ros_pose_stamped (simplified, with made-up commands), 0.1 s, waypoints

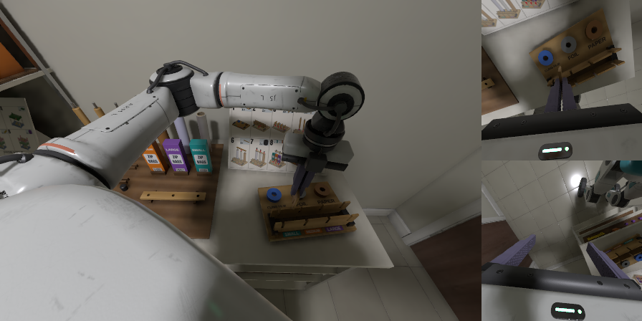R 340 -390 311, 0 0 -100, 0 100 0, 128. L 435 59 158, -1 1 -100, 35 -94 -1, 5. Base. Head 34 45. Camera 137 45 527, 59 39 -71, 56 -83 0
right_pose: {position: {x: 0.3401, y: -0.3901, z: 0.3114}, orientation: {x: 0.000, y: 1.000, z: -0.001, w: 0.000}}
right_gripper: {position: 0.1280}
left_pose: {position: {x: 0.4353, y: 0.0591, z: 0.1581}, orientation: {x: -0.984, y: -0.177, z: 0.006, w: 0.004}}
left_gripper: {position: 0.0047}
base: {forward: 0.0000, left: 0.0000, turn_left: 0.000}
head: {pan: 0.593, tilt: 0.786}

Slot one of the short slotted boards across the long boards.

right_pose: {position: {x: 0.3401, y: -0.3901, z: 0.3114}, orientation: {x: 0.000, y: 1.000, z: 0.000, w: 0.000}}
left_pose: {position: {x: 0.4733, y: -0.0090, z: 0.1647}, orientation: {x: -0.967, y: -0.254, z: 0.002, w: 0.001}}
left_gripper: {position: 0.0000}
base: {forward: -0.0001, left: 0.0000, turn_left: 0.000}
head: {pan: 0.586, tilt: 0.786}
